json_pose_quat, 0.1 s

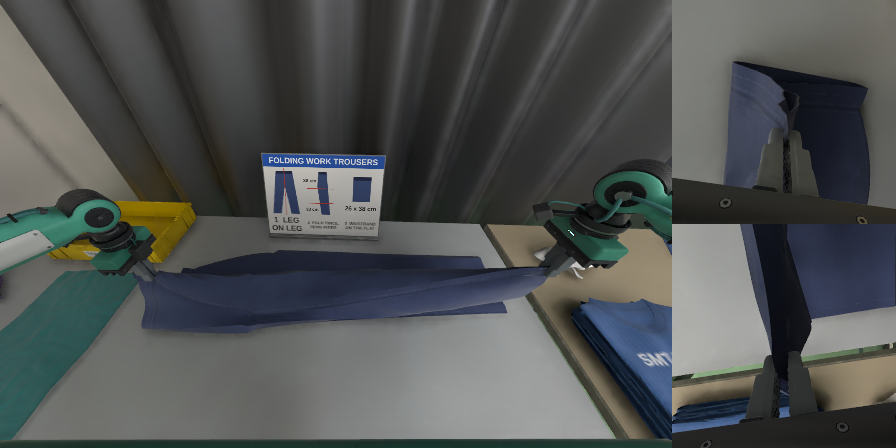R 437 -463 228, -1 0 -100, 100 -4 -1, 8. L 479 474 148, 0 0 -100, 100 -5 0, 3. Base. Head 0 42. Camera 138 0 630, 74 0 -67, 0 -100 0
{"right": {"position": [0.437, -0.463, 0.228], "rotation": [0.004, -0.722, -0.691, 0.004], "gripper": 0.008}, "left": {"position": [0.479, 0.474, 0.148], "rotation": [0.001, -0.723, -0.691, -0.001], "gripper": 0.003}, "base": [0.000, 0.000, 0.000], "head": [-0.001, 0.733]}

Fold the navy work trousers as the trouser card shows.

{"right": {"rotation": [0.002, -0.722, -0.691, 0.003]}, "left": {"rotation": [0.001, -0.723, -0.691, -0.002], "gripper": 0.002}}
